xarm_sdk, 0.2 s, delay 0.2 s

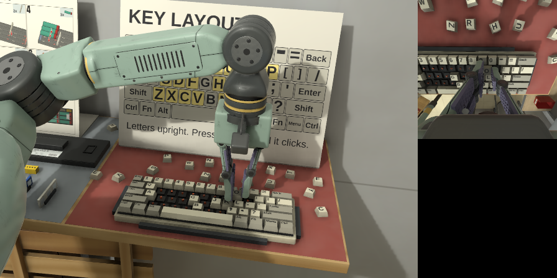R 479 -405 50, 0 0 -100, -20 -98 0, 13. Camera -89 -306 474, 86 -7 -50, -6 -100 4
arm.set_servo_cartesian([479.3, -405.4, 49.6, 179.8, -0.1, -11.8])
arm.set_gripper_position(95)

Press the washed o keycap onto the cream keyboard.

arm.set_servo_cartesian([479.4, -405.4, 45.9, 179.7, -0.1, -11.8])
arm.set_gripper_position(167)
